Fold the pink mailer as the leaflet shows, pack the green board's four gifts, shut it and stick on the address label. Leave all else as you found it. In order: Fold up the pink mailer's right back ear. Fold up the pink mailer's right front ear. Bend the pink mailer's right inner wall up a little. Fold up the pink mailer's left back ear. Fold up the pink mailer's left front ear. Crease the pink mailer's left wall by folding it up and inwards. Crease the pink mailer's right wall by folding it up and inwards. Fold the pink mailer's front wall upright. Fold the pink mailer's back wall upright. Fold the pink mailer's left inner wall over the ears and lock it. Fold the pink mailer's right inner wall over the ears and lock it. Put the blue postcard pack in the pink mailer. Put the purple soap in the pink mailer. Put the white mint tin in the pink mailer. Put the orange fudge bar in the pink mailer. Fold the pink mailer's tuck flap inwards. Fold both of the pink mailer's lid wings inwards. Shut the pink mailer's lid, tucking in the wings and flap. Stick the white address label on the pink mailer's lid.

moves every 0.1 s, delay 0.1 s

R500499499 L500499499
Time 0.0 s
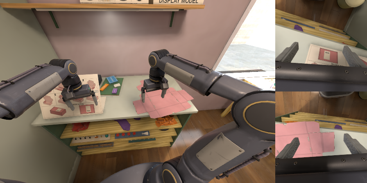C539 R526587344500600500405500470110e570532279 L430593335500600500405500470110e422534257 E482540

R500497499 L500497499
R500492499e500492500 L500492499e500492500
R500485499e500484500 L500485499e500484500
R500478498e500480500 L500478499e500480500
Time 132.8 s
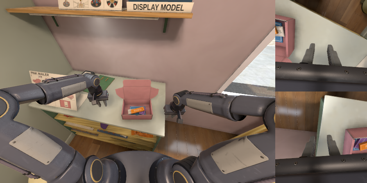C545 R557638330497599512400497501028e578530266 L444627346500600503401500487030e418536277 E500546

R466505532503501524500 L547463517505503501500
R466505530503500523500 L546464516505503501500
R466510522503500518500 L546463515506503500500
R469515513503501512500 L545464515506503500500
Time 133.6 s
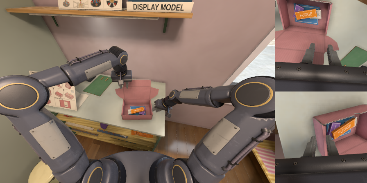C545 R536645346459589518409458501024e580536285 L484595361500598519400500497030e431537289 E500546

L523485537505503500500
L512494543505502500500e520517531
L504499530
hold
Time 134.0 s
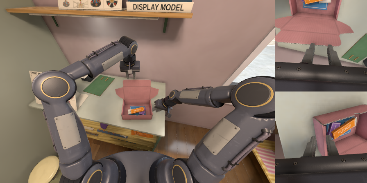C545 R536645346459589518409458501024e579536285 L493590377500597525400500500030e441542302 E500546

hold
L499499498
hold
hold
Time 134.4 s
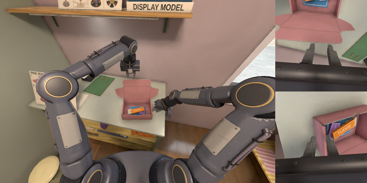C545 R536645346459589518409458501024e580536285 L493589378500597526400500500030e442543304 E500546

L499499499
L498499499
hold
hold
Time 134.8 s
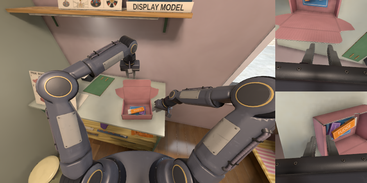C545 R536645346459589518409458501024e580536285 L492589378500597526400500500030e442543304 E500546

hold
R500508499 L500506499
R499516499 L500513499
R499515499 L500513499
R500510499 L499510497
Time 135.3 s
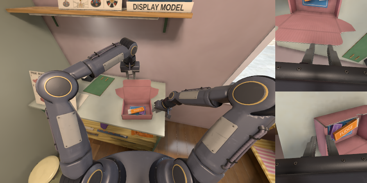C545 R536649346459589518409458501024e580537288 L493592378500597526400500500030e442543304 E500546

R501506499500500500500 L499507490
L499506483
R500506499 L500507482
L500510483
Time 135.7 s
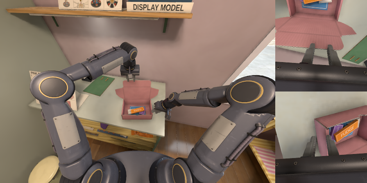C545 R535650346458589518410457500025e581539289 L493595375500596526400500500030e440542302 E500546

L500513481
L500515476
L500520473
L500525474
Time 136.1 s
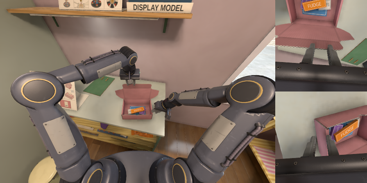C545 R536650347457589518410457500025e581539290 L493597366500596527400500500030e437538296 E500546

L500528479
L500526485
L500529490e496502503
L500531496e498505509
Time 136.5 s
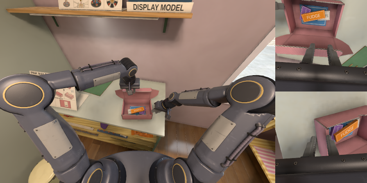C545 R536650347457589518410456500025e581539290 L493607357500597526400500500030e434536291 E500546

L500532504
L500530511
L500525517
L500519520
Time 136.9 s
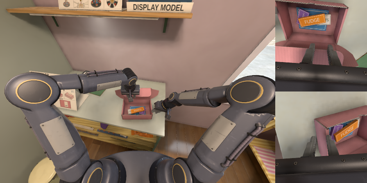C545 R536650347457589518410457500025e581539290 L493620358500597526400500500030e435539297 E500546

L500511512
L500504504
hold
hold
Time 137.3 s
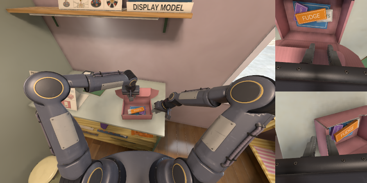C545 R535650346457589518410456500025e581539290 L493626364500597526400500500030e436542301 E500546

L500491489
L500481480
L500475480
R502503500 L496475484500500500490
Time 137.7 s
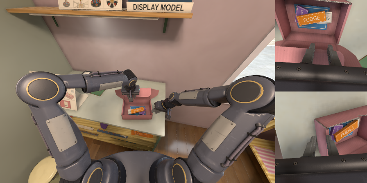C545 R535650346457589518410456500025e581539289 L493622359500597526400500500030e435540297 E500546

R507490503499500497500 L479477484499500499500
R515476507499500496495 L460481483498500497500
R520471511500499496500 L449494490496501493500
R526475516499499496500 L444507502493501490500
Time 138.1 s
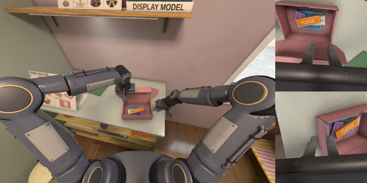C545 R539645348459590516409459501024e580537286 L484612352502597525400502500028e428535284 E500546

R527480520498499495500 L448514514493501490500
R526481521498499495500 L454515522494501491500e479513511
R523482521498500496500 L461517530494501492500
R518484521499500496500 L470517538495500493500
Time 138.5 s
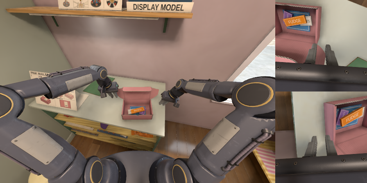C545 R550635356465593514406465500020e580536285 L461617358517597515401517501020e418538281 E500546

R513486523499499496500 L479518548497500495500
R507488524498499497500 L487517550498500497500
R502490526498500497500 L494512532
R498491527499500497500 L499504510500500500500
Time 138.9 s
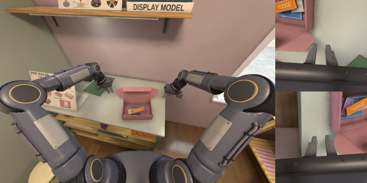C545 R556629366470595511405470500020e579538290 L451625377526596508403526500020e414550299 E500546

R496491526499500498500
R495493524499499498500
R496497515 L500499500
hold
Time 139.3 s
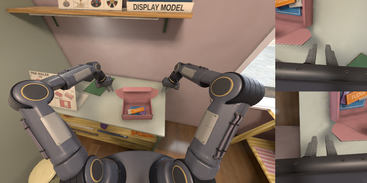C545 R555626378474596508403474500020e575543299 L451626380526596508403526500020e414552301 E500546

R501499499
L501499498
R500500498 L502499498
R496500495 L505499495
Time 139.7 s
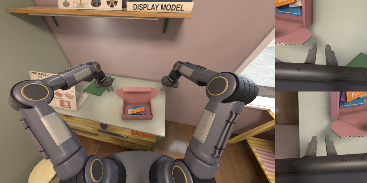C545 R555625380474596508403474500020e574543300 L451626380526596508403526500020e415552301 E500546

R492499492 L509499492
R491499491 L510499491
R492499491 L509499491
R494499491 L507500491
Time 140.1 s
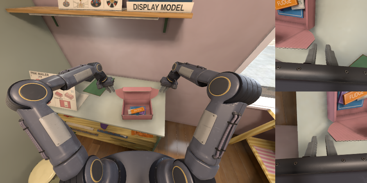C545 R552626377474596508403474500020e574542299 L454626378526596508403526500020e415550300 E500546

R495500489 L505500489
R496501487 L504501487
R494502486 L506502486
R493503483 L507503483
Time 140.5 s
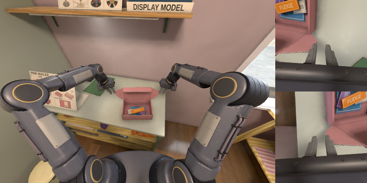C545 R550626373475596509403475500019e574540295 L456626373525596509403525500020e415548297 E500546

R491503479 L509503480
R486504478 L513504478500501499500
R482504480 L518504479
R479504483 L521504482
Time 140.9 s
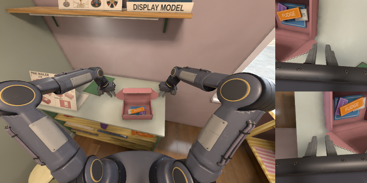C545 R547626366475596509403475500019e574537290 L458627366525596509403525500020e415545292 E500546

R476504485 L524504486
R474502490 L527502491
R477500496500501500500 L523500496500499500500e505502507
R502498500500506500500 L498498499500494500500
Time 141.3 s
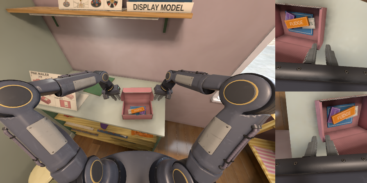C545 R538628360474596509403474500020e572535288 L468628360526596509403526500020e418543291 E500546

R530496504499512500520 L470495503499488499520
R540493513493520502500 L460492513493480498500
R535490525488526503540 L464491526487475497540
R517488540486525502540 L483488541486475498540
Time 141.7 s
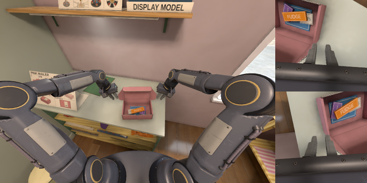C545 R546626363475596509405474519020e573535288 L460626363525596509405527482020e416543290 E500546

R497485545488520501540 L503485545488480499540
R493489529493512500527 L508489529493488500532
R497495508498504500500
hold
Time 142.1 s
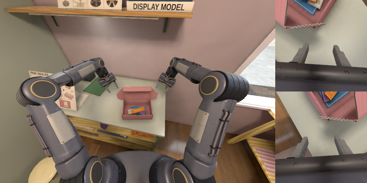C545 R549621378474597500416478550070e568543301 L457621378526597499416522450066e421550303 E500546

R500499498
hold
hold
hold
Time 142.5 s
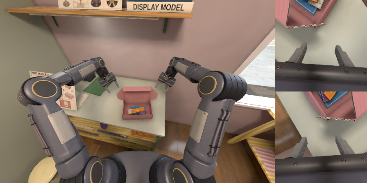C545 R548621378474597500416478550070e568543302 L457621378526597500416522450069e421550304 E500546

hold
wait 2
R485499500500499500500 L516499498500499500500
R470499500 L530498497
R467499496500499500500 L533499494500499500500
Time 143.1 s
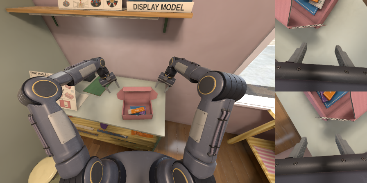C545 R546621378474597500416478550070e567543303 L460621378526597500417523450069e422550304 E500546

R469499492 L530500492
R472499491 L528499492
R475500494 L526499495e507502506
R478500496 L523500497
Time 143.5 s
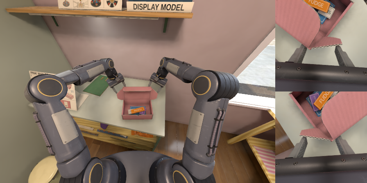C545 R532620376475597500416478549070e562542302 L473621376526597500417522449070e427548305 E500546

R480500497 L519500498
R482499497 L518499498
R483499497 L517499497
R490499497 L510499497
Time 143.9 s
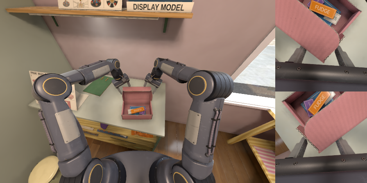C545 R524621375475597499416478549070e558542303 L482621375525597500417522449070e430549307 E500546

R496499498 L504499498
R499499499
hold
hold
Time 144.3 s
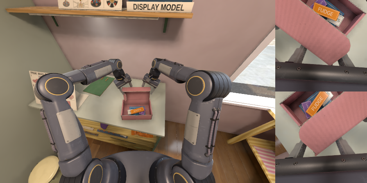C545 R521621375475597499415478549070e557542303 L485621375525597500417522449070e431549307 E500546

R500501497 L501501496
R500504493 L501504493
R500508486503501501500 L501508486503499499500
R501512480506502501500 L501512480506499500500
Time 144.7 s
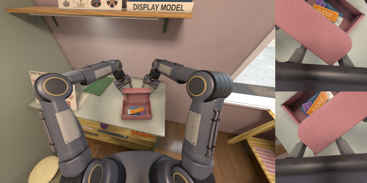C545 R521622373475597500416478549070e557541302 L485622373526597501417523449070e431549307 E500546

R501514477507502500500 L500514476507498500500
R501516478507502500500 L500516478507498500500
R500518480507502501500 L500517481507498500500
R501520482508502501500 L500519483508498500500
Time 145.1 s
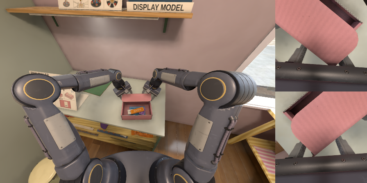C545 R521629364475596511417472549070e561536294 L485629364525596512418528450070e428543299 E500546

R501521485508502500500 L500520486508498500500
R500521488507502500500 L500520489507498500500
R500520492505502500500 L500519492505498500500
R501516495503502499500 L500515495504499500500
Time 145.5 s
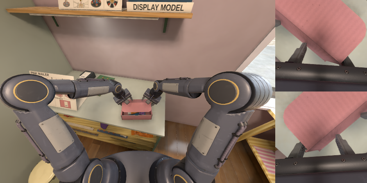C545 R521637359474594523419466547070e562534289 L485637359525594524420534451070e428540294 E500546

R501511497501501499500 L500510496
L500505498
hold
R501503499 L500502499497500503500
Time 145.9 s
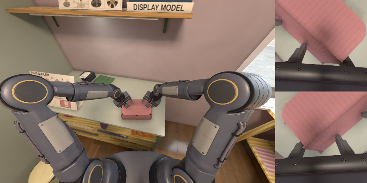C545 R522640358474593526420464547070e562534289 L485640358527592528421538452070e428539293 E500546

hold
R502503500 L498502500
R506505502499501499500 L489504503498501504500
R513504502499502498500 L480506506498502504500
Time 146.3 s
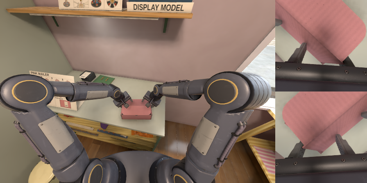C545 R522640358473593526420464547070e562534290 L484640358528592528421539452071e428540293 E500546

R520491493499502498500 L482505504
R523478484
R518486484
R509502492 L498496498499500501540
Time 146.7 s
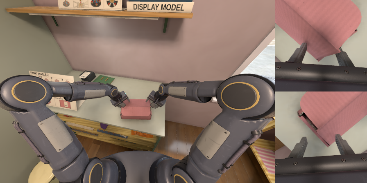C545 R530636354475593526420465549070e566532283 L479642359526593526420536453070e425541294 E500546

R503506498 L491483497499499501500
L483467494498498501500
L480458492498497500500
L481461493498495500500
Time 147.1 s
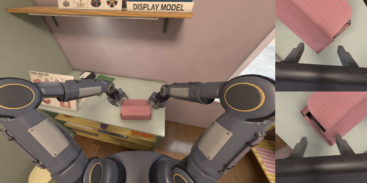C545 R531637353475593526420465549070e568532282 L474632358525594525420534450089e424538288 E500546

L491469492495489500500
L501477491492482499500
L506481491490478499500
L508483490490478500500
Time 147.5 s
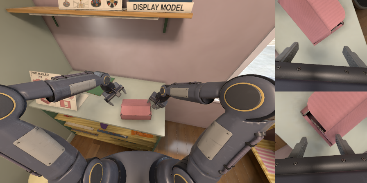C545 R531637353476593526420465549070e567532282 L471619355521596521433530432110e424534278 E500546

L511490490490478500500e505500506
L516497490490477499500
L518502490490478499500
L520504490489477499500
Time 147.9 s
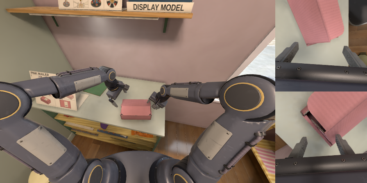C545 R531637353476593526420465549070e567532282 L475616351516598513457519412110e427534280 E500546

L526516492488474500500
L531529494488474500500
L527535496492483499500
L516531497498494499500
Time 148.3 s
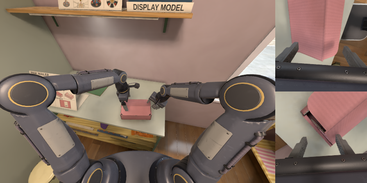C545 R531637353475593526420465549070e567532282 L488625348514599500496500400110e434536290 E500546

L507519497
L502505498
hold
hold
R500500499
